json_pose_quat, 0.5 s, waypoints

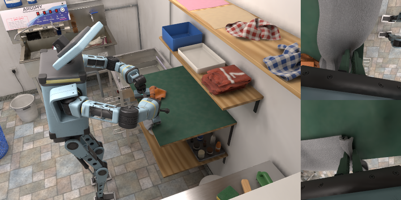R 476 -215 905, 2 19 -98, 0 -98 -19, 8. L 471 16 903, 8 -2 -100, -97 21 -8, 9. Base. Camera 157 -1357 2092, 20 75 -64, 95 -30 -5
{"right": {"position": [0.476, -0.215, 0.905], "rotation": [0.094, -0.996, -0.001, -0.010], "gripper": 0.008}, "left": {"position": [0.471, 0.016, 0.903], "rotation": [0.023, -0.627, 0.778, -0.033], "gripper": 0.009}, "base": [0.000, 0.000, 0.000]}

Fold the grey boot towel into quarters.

{"right": {"position": [0.474, -0.215, 0.909], "rotation": [0.094, -0.996, -0.001, -0.006], "gripper": 0.005}, "left": {"position": [0.471, 0.016, 0.908], "rotation": [0.024, -0.630, 0.775, -0.032]}}
